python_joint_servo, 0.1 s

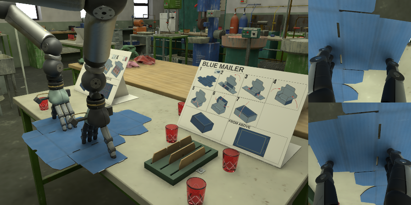R joints 85 28 -122 97 -56 -8 68, 481 -152 797, 1 1 -100, 0 100 1, 126, tips 0 -77 144, 23 74 146, 0 74 147, -23 74 147. L joints 85 27 -121 97 -57 -9 69, 478 149 797, 1 -1 -100, -1 100 -1, 126, tips 0 77 144, 23 -75 147, 0 -74 146, -23 -74 146. Torso joints 792. Base. Camera 99 -822 1220, 65 68 -33, 72 -69 -1
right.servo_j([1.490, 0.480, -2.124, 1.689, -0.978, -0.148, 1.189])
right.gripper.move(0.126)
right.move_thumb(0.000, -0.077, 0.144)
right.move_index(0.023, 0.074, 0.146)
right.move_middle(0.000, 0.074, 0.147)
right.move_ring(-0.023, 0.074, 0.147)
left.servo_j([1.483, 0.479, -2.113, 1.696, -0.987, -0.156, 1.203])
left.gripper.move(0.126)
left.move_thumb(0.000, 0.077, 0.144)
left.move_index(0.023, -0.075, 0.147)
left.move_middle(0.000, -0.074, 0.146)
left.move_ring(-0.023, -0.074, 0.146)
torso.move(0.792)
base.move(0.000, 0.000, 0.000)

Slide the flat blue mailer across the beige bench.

right.servo_j([1.479, 0.471, -2.127, 1.670, -0.977, -0.140, 1.187])
right.gripper.move(0.119)
right.move_thumb(0.000, -0.071, 0.146)
right.move_index(0.023, 0.072, 0.147)
left.servo_j([1.475, 0.467, -2.118, 1.678, -0.989, -0.149, 1.195])
left.gripper.move(0.119)
left.move_thumb(0.000, 0.069, 0.147)
left.move_index(0.023, -0.072, 0.148)
left.move_middle(0.000, -0.073, 0.147)
left.move_ring(-0.023, -0.073, 0.147)
torso.move(0.791)
